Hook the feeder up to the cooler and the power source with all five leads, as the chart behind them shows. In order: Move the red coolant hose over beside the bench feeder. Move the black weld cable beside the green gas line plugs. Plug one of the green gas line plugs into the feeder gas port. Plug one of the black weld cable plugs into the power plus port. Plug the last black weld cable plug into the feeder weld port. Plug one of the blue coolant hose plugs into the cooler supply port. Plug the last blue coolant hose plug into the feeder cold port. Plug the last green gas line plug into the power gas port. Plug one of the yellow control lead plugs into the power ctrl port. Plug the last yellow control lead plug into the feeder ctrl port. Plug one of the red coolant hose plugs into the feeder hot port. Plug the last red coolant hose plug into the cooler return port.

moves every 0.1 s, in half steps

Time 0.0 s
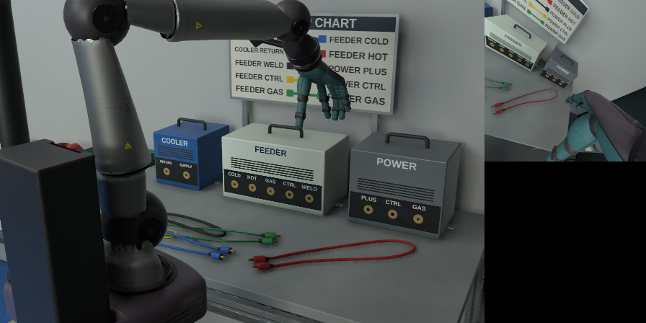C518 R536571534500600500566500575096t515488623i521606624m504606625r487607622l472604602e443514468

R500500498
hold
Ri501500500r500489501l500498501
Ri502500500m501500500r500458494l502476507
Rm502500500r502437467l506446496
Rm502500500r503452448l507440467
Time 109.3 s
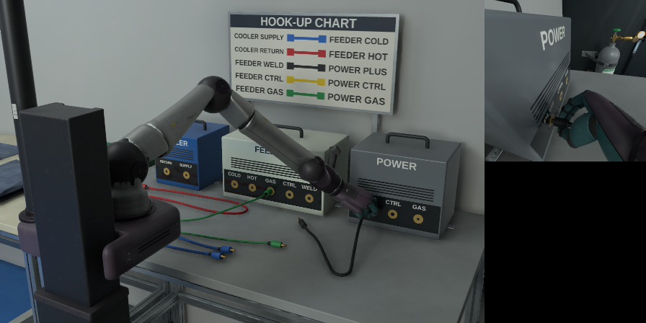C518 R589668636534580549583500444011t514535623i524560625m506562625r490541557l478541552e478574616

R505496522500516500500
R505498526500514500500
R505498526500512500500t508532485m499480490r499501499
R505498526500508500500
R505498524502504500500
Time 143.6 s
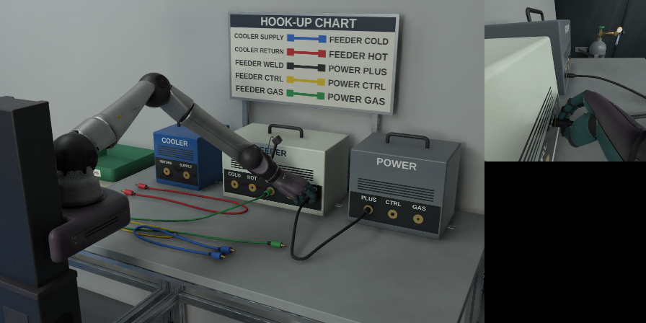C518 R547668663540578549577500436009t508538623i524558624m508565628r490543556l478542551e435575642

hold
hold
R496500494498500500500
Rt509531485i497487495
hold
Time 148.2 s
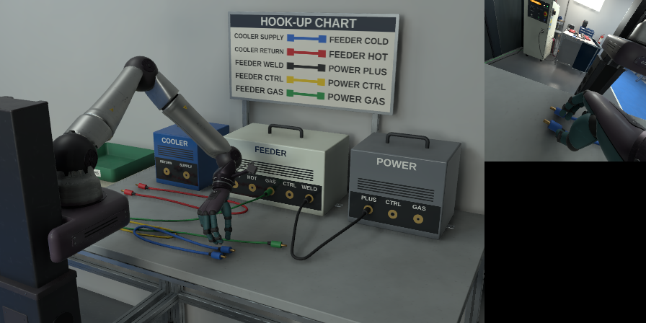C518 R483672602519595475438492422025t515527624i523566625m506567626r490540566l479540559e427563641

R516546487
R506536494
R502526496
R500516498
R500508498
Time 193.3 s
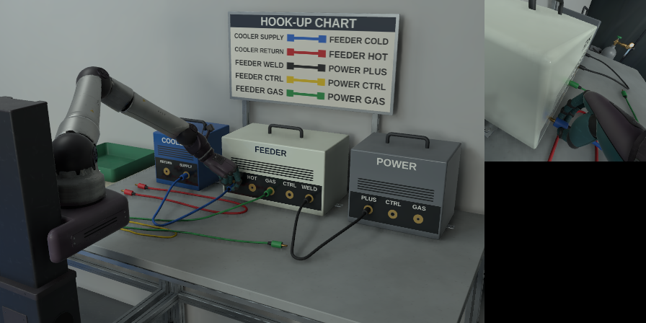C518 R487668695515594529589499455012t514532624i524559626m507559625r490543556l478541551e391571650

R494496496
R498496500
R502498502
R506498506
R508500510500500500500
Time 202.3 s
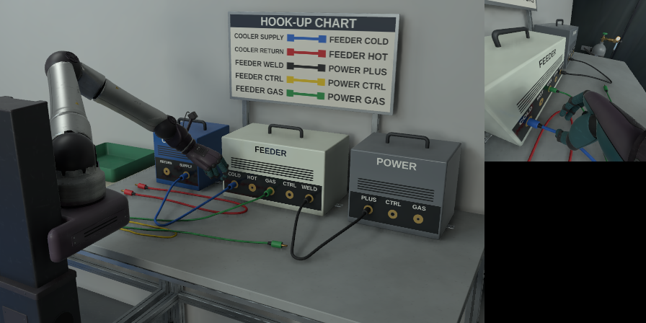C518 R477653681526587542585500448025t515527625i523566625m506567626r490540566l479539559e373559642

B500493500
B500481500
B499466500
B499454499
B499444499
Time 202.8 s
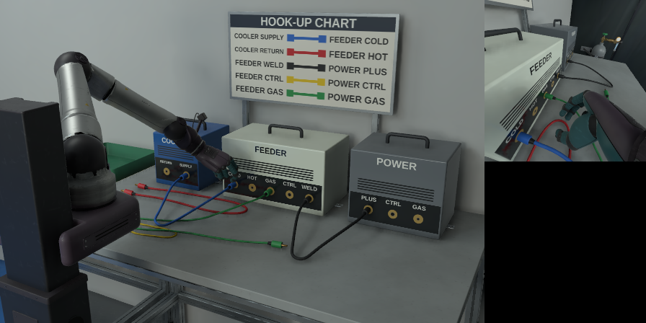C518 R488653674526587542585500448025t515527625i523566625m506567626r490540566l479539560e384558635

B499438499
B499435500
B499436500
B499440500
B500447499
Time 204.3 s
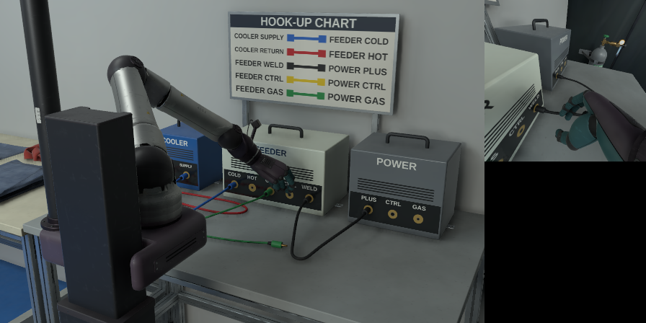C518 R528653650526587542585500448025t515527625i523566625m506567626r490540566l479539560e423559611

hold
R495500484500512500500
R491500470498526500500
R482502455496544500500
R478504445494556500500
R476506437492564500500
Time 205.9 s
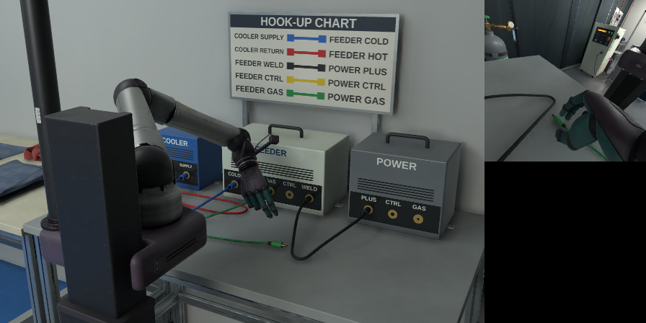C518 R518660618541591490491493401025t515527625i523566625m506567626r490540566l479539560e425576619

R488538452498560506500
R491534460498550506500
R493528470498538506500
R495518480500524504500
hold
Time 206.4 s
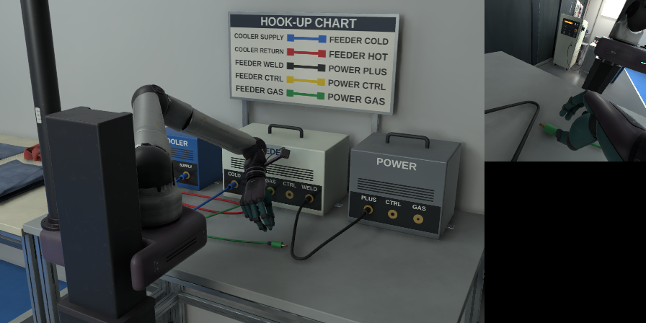C518 R515667611532592476460491409025t515527625i523566625m506567626r490540566l479539560e435580622

R500502494500506502500
hold
hold
R502498498500500500500
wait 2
R510512494500498500500
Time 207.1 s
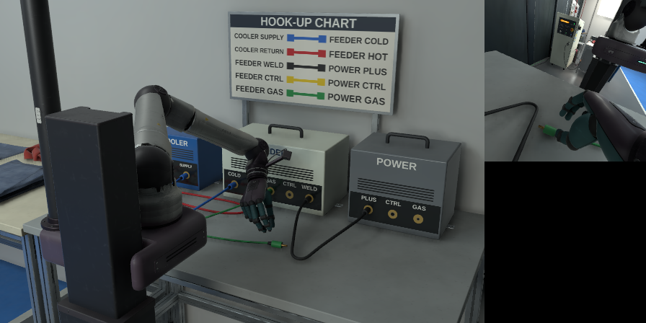C518 R515667610531592476458490410025t515527625i523566625m506567626r490540566l479539560e437580622

R520526491500494500500
R528544489
R528552491502494500500
R520552491
R512546494
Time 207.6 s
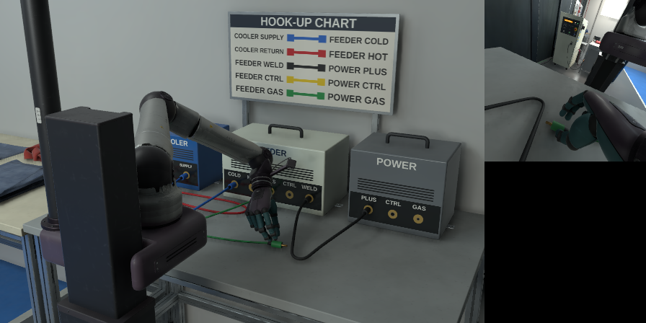C518 R519675609532592477460490409025t515527625i523566625m506567626r490540566l479539560e440585624

R504534496500498500500
R502522498
R500512498
hold
hold
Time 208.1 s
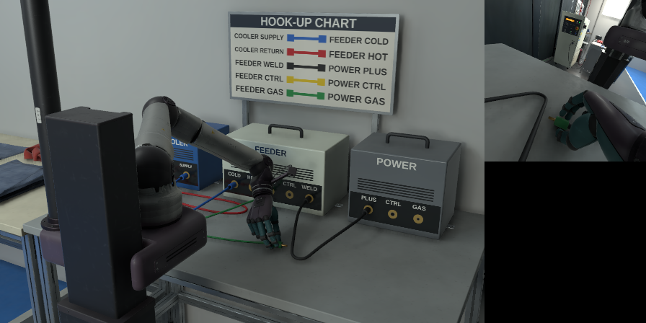C518 R520679609532592477461490408025t515527625i523566625m506567626r490540566l479539560e441588624

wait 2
Rt500506500i500496500m500494500
hold
Rt500506500i500495500m500494500
Rt500501499i500495500m500499499
Ri500495500m500499499
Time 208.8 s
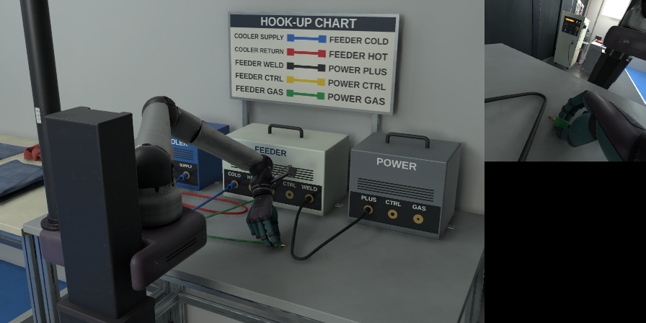C518 R520679609532592477461490408016t515531625i524562626m506562626r490540566l479539560e441588624

Rt500511497i500497499m500494498r500500499l500500499
Rt502521494i499494497m500490497r500500497l500500498
Rt503527490i498490496m499487495l501500497
Rr500500497
Ri498488496m499487494r500500497l501501497
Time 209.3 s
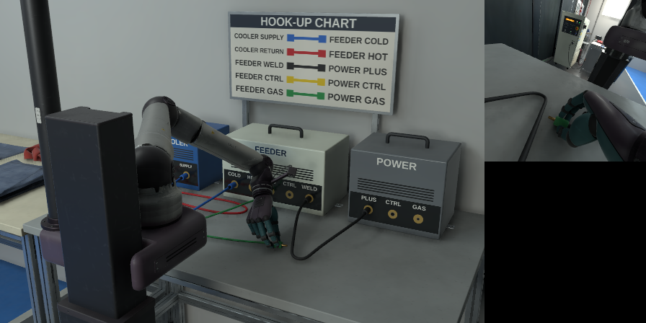C518 R520679609532592477461490408013t516534624i524561625m506561626r490540563l479539557e441588624

Rt502524491r500500497
Rr500500497l500500498
Rt501517494i499492497m499490496r500500497l500500498
Rt501519493i499491496m499489495l500500498
Rt502522492i498489496m499488495r500501498l500501498
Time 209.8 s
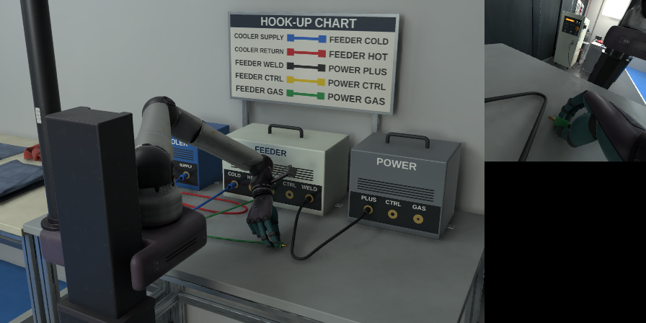C518 R520679609532592477461490408013t516534624i524561625m506561625r491540559l479540553e441589624

Rt502524491i498488496m500487494
Rr499501499l500501499
Rt501521492i499490496m499488495r499501499l500501499
Rt501517494i499492497m499490496
Rt501518494r500501499l500501499
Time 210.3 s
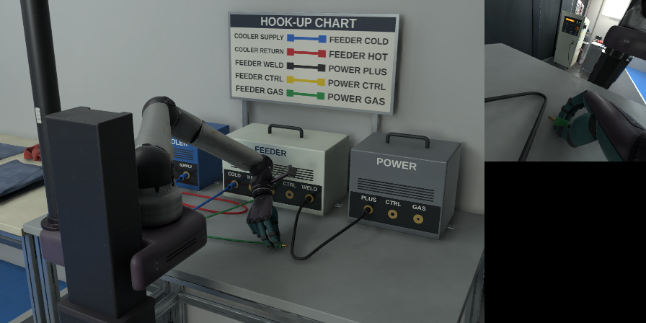C518 R520679609532592477461490408013t516533624i524561625m506561625r490541557l478541551e441589624

R500498498t502522492i498490497m499488495r500501499
R502488498t501517494i498492497m499490496r500501499
R504472498502498500500r500502499
R512454498504494500500
R522440499506488498500
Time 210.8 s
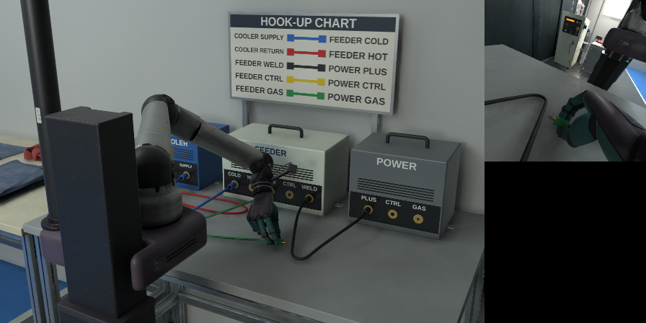C518 R520676609532592478462491408013t516533624i523561625m506561625r490543556l478542551e440586624

R536428499508482498500
R548422498508476498500
R564418496510470498500
R580420493510464498500
R600428489508462498500
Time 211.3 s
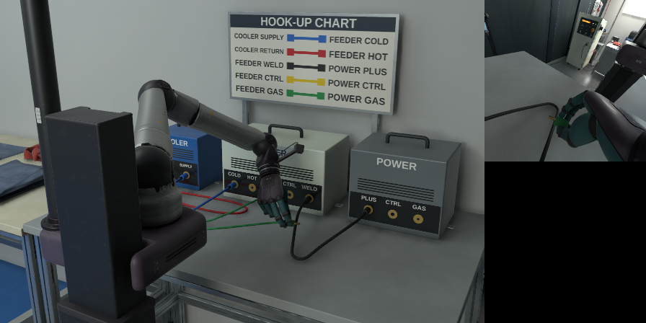C518 R530662610536593489478497403013t516533624i523561625m506561625r490543556l478542551e440576621

R615440482506460500500
R627454478504458500500
R637466475502458500500
R641476473502458498500t501520493i499491497m499489495
R643482473500456498500t501522492i499490497m499488495
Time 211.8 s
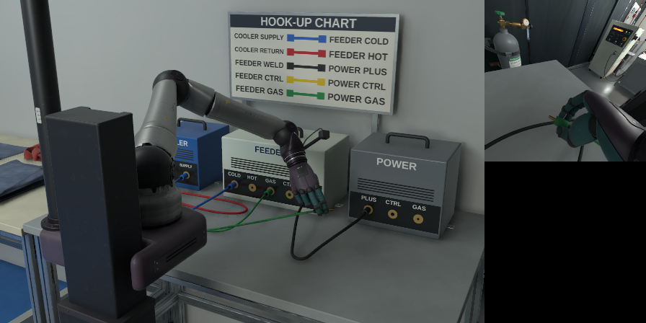C518 R554653607537593502505500400013t516533624i523561625m506561625r490543556l478542551e452570619

R643490473500454498500t502524490i499488496m499487494
R643498473500452498500i498488496
R643510475500450500500
R643520479502448500500
R643530481502444500500
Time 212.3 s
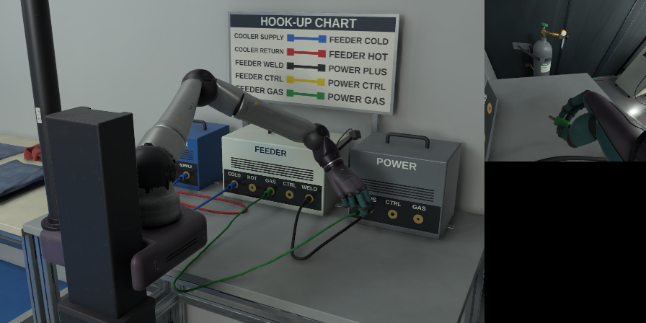C518 R582653603534593513536500407013t516534624i523561625m505561625r490543556l478542551e472569615

R640538485504442500500
R632546488506440502500
R622550490512438506500
R604552493516440511500
R588548499521442515500t501523491
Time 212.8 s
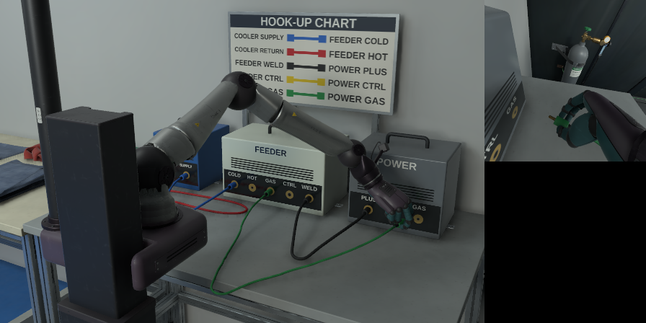C518 R607663601522593529569506428013t516534624i523561625m505561625r490543556l478542551e498569600

R570536514523446517500
R557524528521454515500
R541510535516468511500
R527504533
R513500524
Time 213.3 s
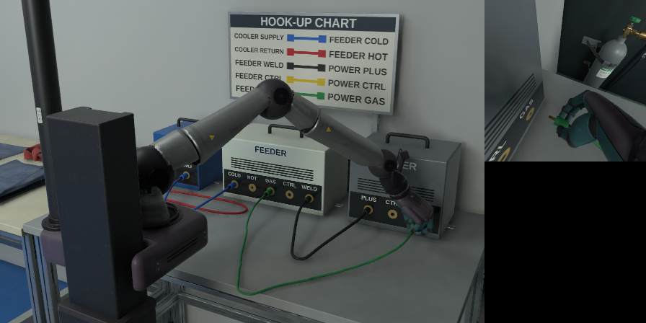C518 R617668606504590543585520451013t516534624i523561625m505561625r490543556l478542551e516570580

Rt500520493i499489497m501489495
Rt499516495i499491497m501491496
hold
R498498500i499492497
Rt500518494i499493498
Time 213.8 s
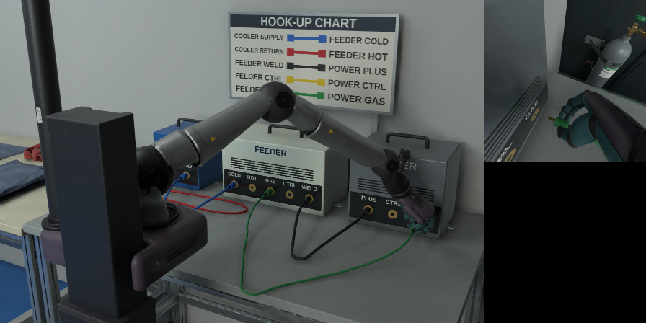C518 R618668608503590544585521452013t515532625i523560625m507561625r490543556l478542551e517572579

hold
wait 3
R496498500
Rt501518494
hold
R496496500
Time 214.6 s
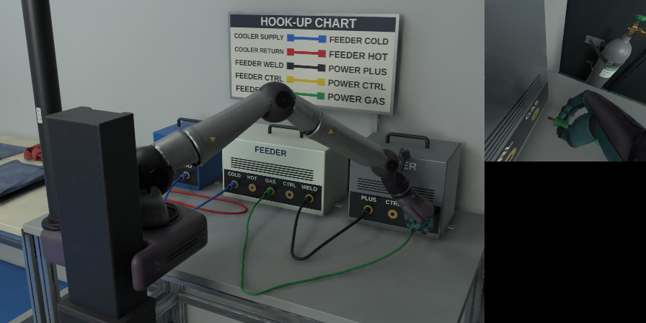C518 R618668608503590544585521452013t515532624i524560625m507561625r490543556l478542551e517572579

hold
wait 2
R503498516496502502500
R505496530492504504500t502519494
R509496538492504504500
R509498534
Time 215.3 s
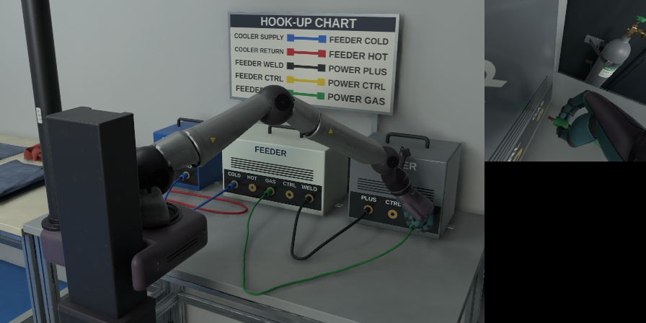C518 R619668611502591541584521450013t515533625i524560625m507561625r490543556l478542551e516575582

R509498526
R509498520
R509498518
R509498516
R508496514t502518494
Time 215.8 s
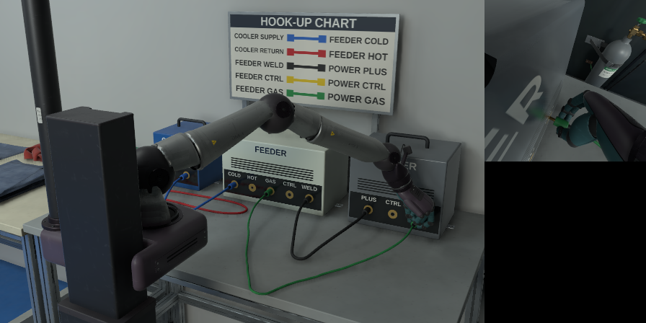C518 R621668616502591540584521450013t515533625i524560625m507561625r490543556l478542551e517580584

R506498514
R506498512500500500500t503521493i499492497m499490496
Rt504523491i498491496m499489495
Rt504525490i498490496m499487494
hold
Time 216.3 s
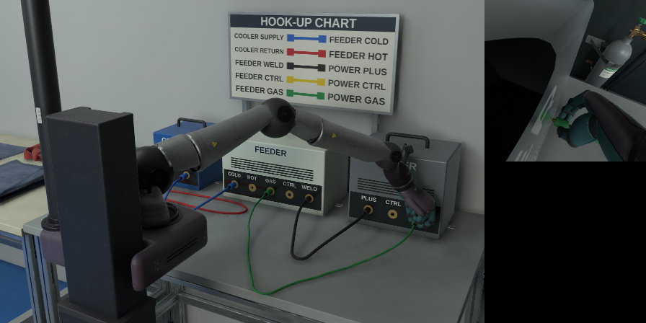C518 R622668617501592540584521449013t514533624i523560624m507561625r490543556l478542551e518583584

hold
R494500500509502480500t504519493i499493497m499490496
R490504494519502461500t501507498i500497499m500497499
R484506493524504447500t500499500i500501500m500501500
R482508491526504443500t500497500i500503500m500504500
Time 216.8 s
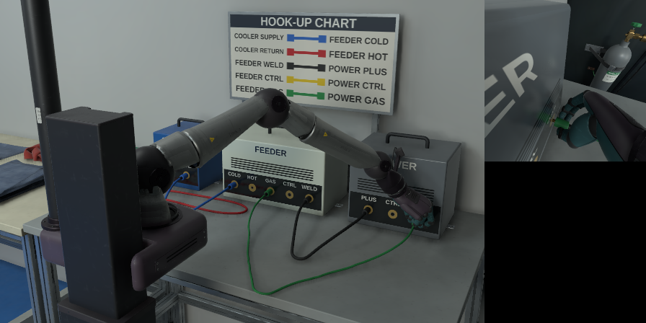C518 R622668617518586548586510450016t514531625i523561624m507562625r490543556l478542551e514577586

R484506493521502457500i500504500m500504500
R488502492513502474500
R494496494506500488500
Rt501499500i500499500r500498502l500499502
R498498498i500500501r500499504l500499503
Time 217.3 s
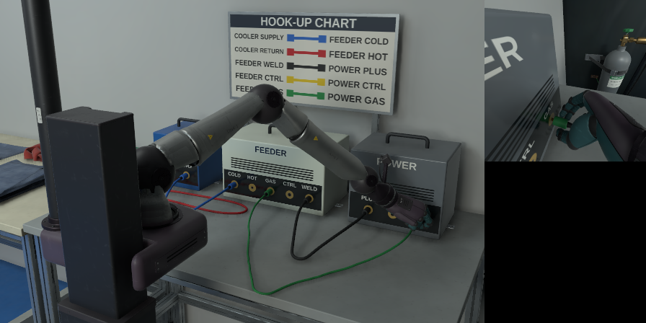C518 R621669616531579553586500449021t514529624i523564625m506565625r490542557l478541552e511575590

Rr500498507l501498506
Rl500499504
Ri500501500r500500503l500500503
Rr500500502l500500502
Rr500500502
hold
Rr500500502l501500501
Rt500505500i500495500m500495500r500499502l501499502
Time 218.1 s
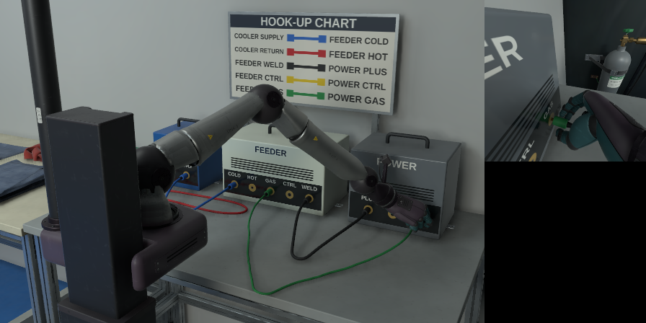C518 R621669616531579553586500449022t515528624i523565625m506565625r490541565l478540558e511575590

Rr500499501
Rt500505500i500495500m500494500
Rt500501500i500499500m500499500
Rt501514496i499493498m499494497r500500499l500501499
R498498500t503527489i498487495m499488494r500500497l500500497
Rt505535483i497482492m499483491
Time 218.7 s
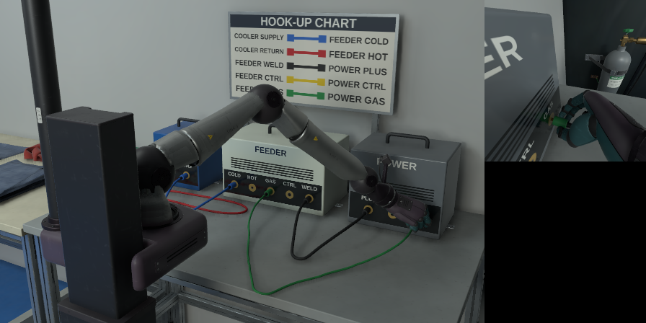C518 R621669616531579553586500449013t515533624i523562626m506560625r490540565l479539559e511575590

Ri497482492r500500497l501500497
Ri497481492m499483491r500500497
Rt504533484r500500497l501501498
Rr500500497l500500498
R500496502
R502496504498502500500r500501497l500500498
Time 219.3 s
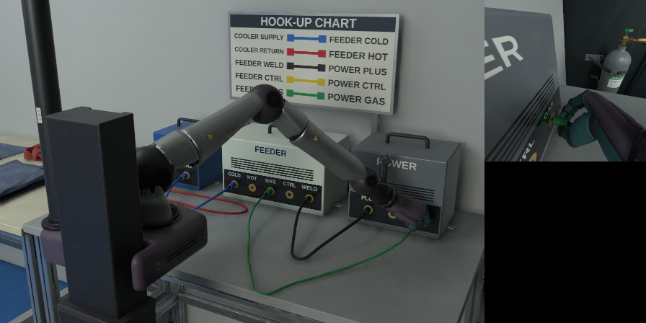C518 R621669616531579553586500449012t515534624i522562625m507560625r490540560l479539554e511575590

R504496508498504500500
R504496514498508500500
R505496518500510500500r499501499l500501499
R505496522500510500500
R505496524500510500500
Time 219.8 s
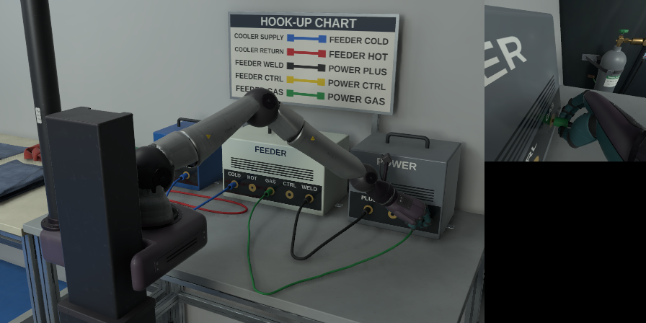C518 R621669617533580550584500445011t512534624i522561625m507560625r490541557l479540552e508579595

R507496526500510500500t508534484i499482493m498482491r500501499l500501499
R505496526
R505496524502504498500
hold
hold
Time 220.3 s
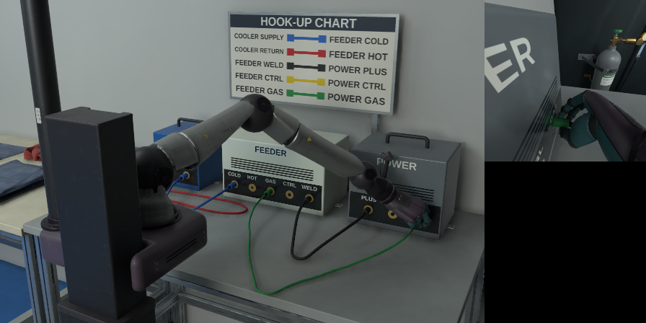C518 R622669618535580548580500441010t510535623i525559625m504560625r490542556l478541551e505583599

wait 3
R503498518
hold
hold
R500498504502492500500
R496498492502486500500
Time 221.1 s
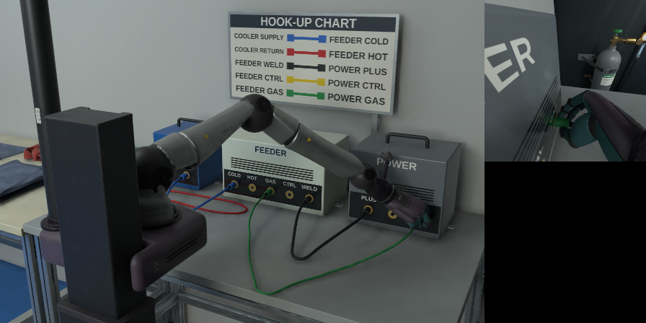C518 R622669618535580549581500441010t510534623i525559625m504560625r490542556l478541551e505583599

R496498490
R494498492
Rt507531486i496484494m501486493r500501499
Rt505525490i496487495m502489495l500501499
Rt505528488i496485494m501487494
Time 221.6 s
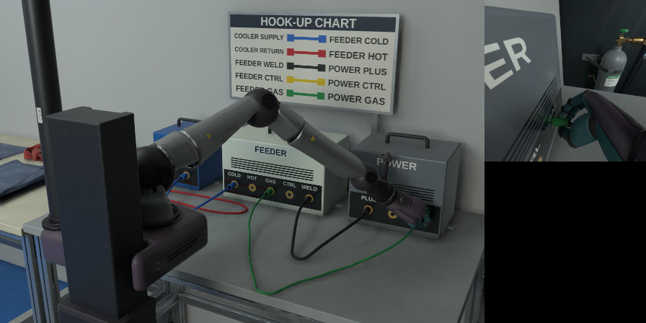C518 R622669618533579551584500445011t512534624i524560625m506560625r490543556l478542551e508579595

Rt506531486i496483493m500485492
Rt506534483i496481492m499484491
hold
Rt506534484
Rm502484492
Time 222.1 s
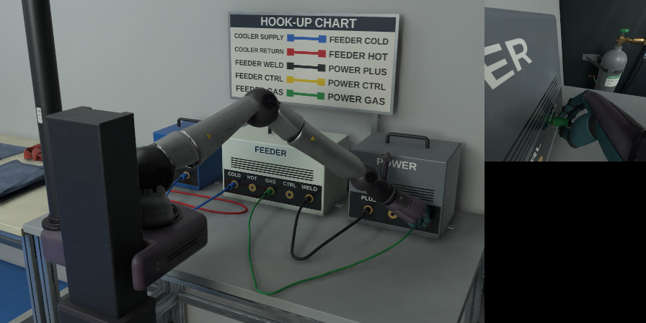C518 R622669618533579551584500446011t512534624i523561625m503559625r490543555l478542550e508578595

hold
hold
hold
R496492492t502518494i499490497m499492496
R492486486t499500500i499500500m499500500
R487470478t500498500i499502500m500502500
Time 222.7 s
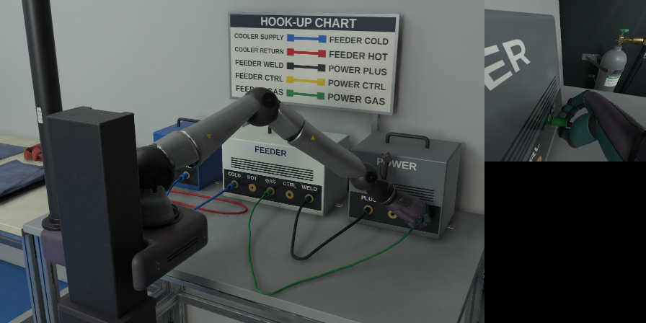C518 R621668618533579551584501445015t513533624i523562626m506562626r490543555l478542550e508578594

R477452469t500496500i499504500m500503500
R453438470498494498500t501494500i500506500m500505499r500499502l500499502
R423438477498490500500i501503500r500498506
R388454498496482500500t502497500i501501500r500499504l501498505
R360472515496476500500r500497504l501498506
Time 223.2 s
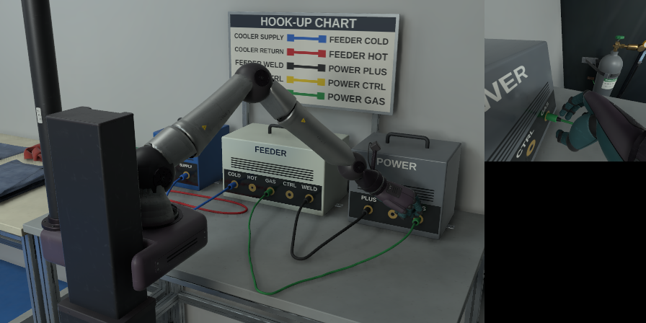C518 R609658613530580552587499450026t514526624i524567625m506567625r490541560l478540554e504562590

R343488529496472500500t501500500r500498504
R337494533496470502500l500500503
R335496537494470502500r500500502
R335498535494470502500r500500502l500500501e430442502
R333498537496470500500
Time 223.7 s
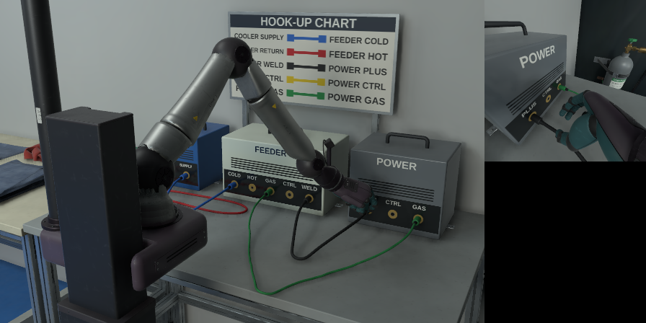C518 R577657620520582554595498468026t515526624i524567625m506567625r490539565l478540559e492546588

R333498535496470500500r500501501
R333498535496470500500r500501501l501499501
R335498535496470500500
R335498535496470500500
R335498535496470500500
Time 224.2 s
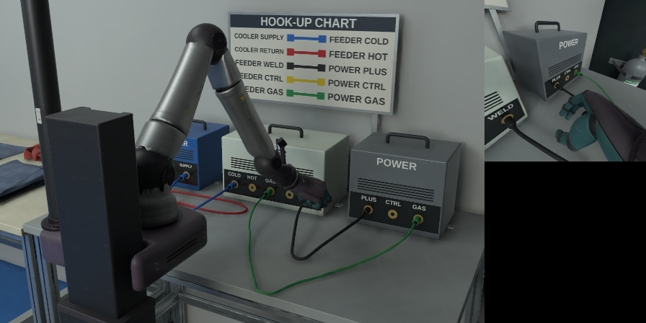C518 R545657628510583554599497487026t515526624i524567625m506567625r490540566l479539560e477538590

R333498535494470500500
R333498537494470498500e408476511
R331498538496468498500e404480511
R331496536496468498500e404482507
R331498536496470498500e404484501
